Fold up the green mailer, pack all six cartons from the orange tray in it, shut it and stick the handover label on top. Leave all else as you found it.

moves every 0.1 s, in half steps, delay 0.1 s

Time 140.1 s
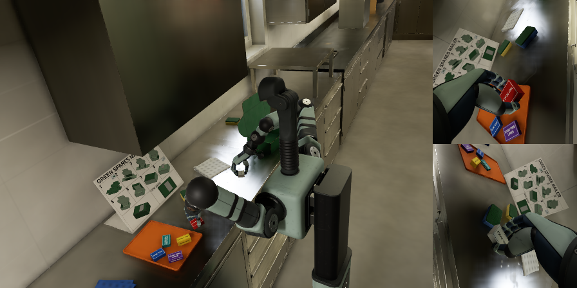C529 R500740600500600500400500496026t513520604i517559605m503559605r490557602e582679628 L450740521500600500539500408038t513486605i517435605m503436606r489436602e473648442

B499435492
B499433491
B499432491
B499431491
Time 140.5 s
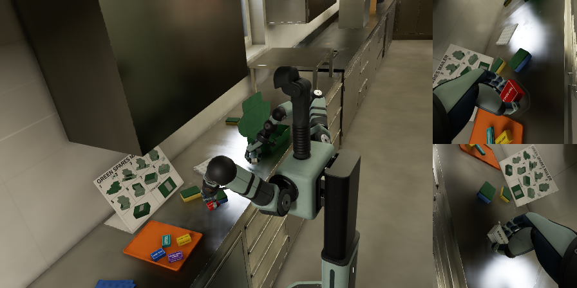C529 R518740625500600500400500498026t513520604i517559605m503559605r490557602e600679651 L466740548500600500536500407038t513486605i517435605m503436606r489436602e487648468

B498432491
B498430491
B499430491
B499432492
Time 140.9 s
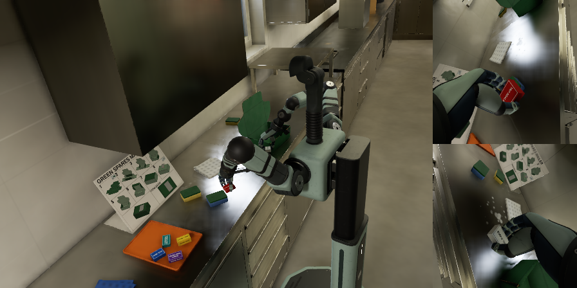C529 R538740652500600500400500501026t513520604i517559605m503559605r490557602e622679675 L484740576500600500534500406038t513486605i517435605m503436606r489436602e503648495

B499431491
B499432491
B499435492
B498435492
